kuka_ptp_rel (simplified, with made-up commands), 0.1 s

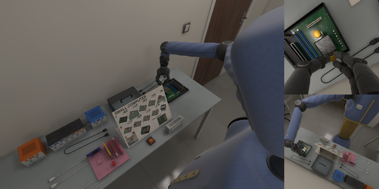R joints 71 54 -87 68 -74 -6 52, 817 -602 80, 0 -1 -100, 63 77 -1, 8, tips 0 -16 177, 15 15 178, -15 14 178. Torso joints 854. Base. Camera 135 196 1065, 52 -42 -74, -65 -76 -3

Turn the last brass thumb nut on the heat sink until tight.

PTP_REL {A1 -0.23, A2 0.27, A3 0.09, A4 0.69, A5 0.49, A6 -0.36, A7 10.90}
GRIP(0.0)
